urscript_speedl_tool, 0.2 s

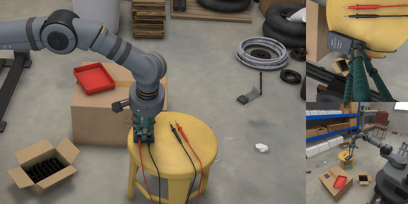R 22 930 1032, -1 96 27, 89 13 -44, 28. Base. Camera 1243, 3 62 78, 100 -5 0

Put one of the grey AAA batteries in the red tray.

speedl(in_tool([0.001, 0.003, 0.012, 0.00, 0.00, 0.00]), a=5)
rq_move(199)
set_base([0.000, 0.000, 0.00])
